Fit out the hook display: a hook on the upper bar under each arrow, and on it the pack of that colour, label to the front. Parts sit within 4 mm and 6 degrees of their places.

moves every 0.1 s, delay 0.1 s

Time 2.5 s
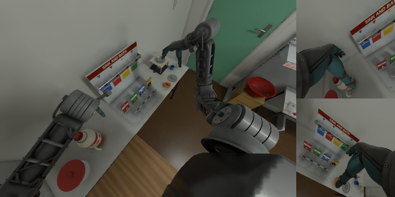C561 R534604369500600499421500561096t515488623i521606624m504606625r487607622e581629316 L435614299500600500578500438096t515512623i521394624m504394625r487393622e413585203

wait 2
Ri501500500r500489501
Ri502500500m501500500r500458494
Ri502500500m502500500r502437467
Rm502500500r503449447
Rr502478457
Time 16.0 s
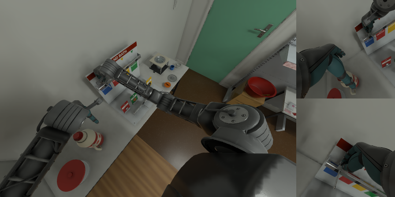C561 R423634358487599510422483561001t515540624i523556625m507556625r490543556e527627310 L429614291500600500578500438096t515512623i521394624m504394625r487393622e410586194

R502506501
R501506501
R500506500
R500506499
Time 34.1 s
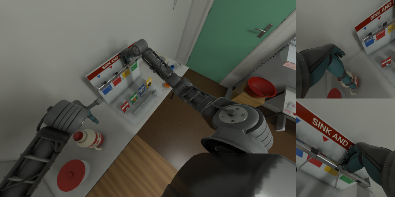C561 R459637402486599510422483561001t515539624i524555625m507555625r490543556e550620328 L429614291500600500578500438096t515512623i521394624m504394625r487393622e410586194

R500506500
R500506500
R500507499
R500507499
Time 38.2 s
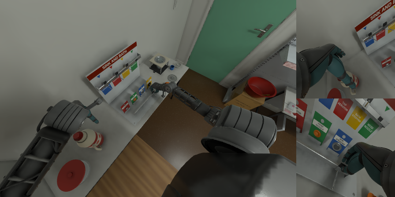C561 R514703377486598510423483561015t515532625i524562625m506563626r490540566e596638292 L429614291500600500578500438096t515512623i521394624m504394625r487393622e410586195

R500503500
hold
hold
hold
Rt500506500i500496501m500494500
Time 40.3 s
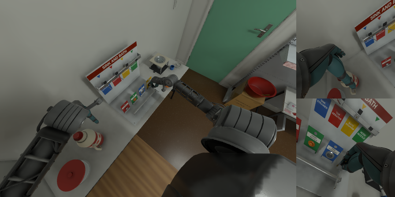C561 R511679382486598510423483561001t515539624i524555626m506556625r490541558e598634298 L429614291500600500578500438096t515512623i521394624m504394625r487393622e410586195

R484448524
R483449526r500501499
R483449528
R483450528
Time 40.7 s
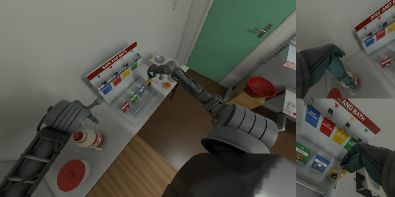C561 R503655394486599510423483561001t515539624i524555626m506556625r490543556e593629311 L429614291500600500578500438096t515512623i521394624m504394625r487393622e410586195

R481451528e475484533
R478456530
R474462532
R470472535
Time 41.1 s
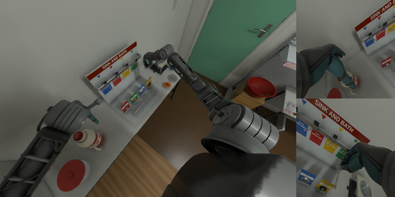C561 R495639405486599510422483561001t515539624i524555626m506556625r490543556e581621325 L429614291500600500578500438096t515512623i521394624m504394625r487393622e410586195

R467480536
R464490535
R464496533
R470500526
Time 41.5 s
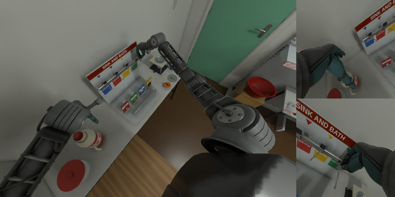C561 R479634421486599510422483561001t515539624i524555626m506556625r490543556e562613334 L429614291500600500578500438096t515512623i521394624m504394625r487393622e410586195

R479501518
R489502509
hold
hold
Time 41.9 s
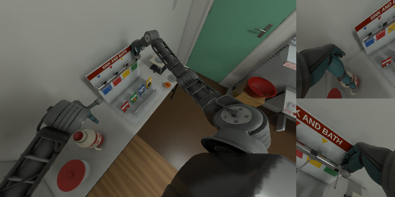C561 R475634424486599510422483561001t515539624i524555626m506556625r490543556e554609336 L429614291500600500578500438096t515512623i521394624m504394625r487393622e410586195

hold
R500500500
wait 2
R500501500
R500504500
R500506500
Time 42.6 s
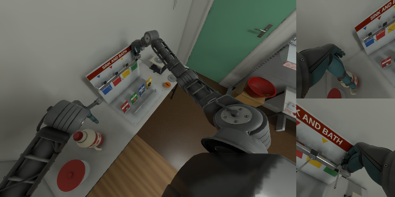C561 R475635424486598510422483561001t515539624i524555626m506556625r490543556e554610335 L429614291500600500578500438096t515512623i521394624m504394625r487393622e410586195

R501506500
R501506500
R501506500
R500506500
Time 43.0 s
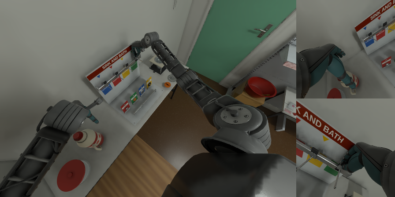C561 R476638424486598510422483561001t515539624i524555626m506555625r490543556e554610335 L429614291500600500578500438096t515512623i521394624m504394625r487393622e410586195

R500506500
R500506500
R500506500
R500506500
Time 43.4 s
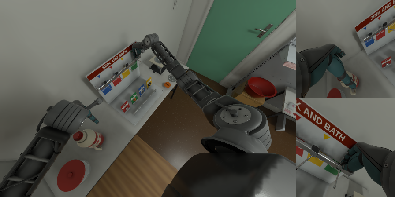C561 R476640424486598510422483561001t515539624i524555626m506555625r490543556e554611335 L429614291500600500578500438096t515512623i521394624m504394625r487393622e410586194

R500507500
R501507499
R501506499
hold
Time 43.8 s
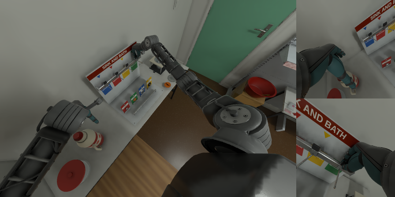C561 R477641424486598511423482561001t515540624i524555626m506556625r490543556e555611334 L430613290500600500578500438096t515512623i521394624m504394625r487393622e411586194

hold
hold
R501501499501499501500t501510497i499494498m500495499
R502500499503499503500t500503499i500498499m500499499
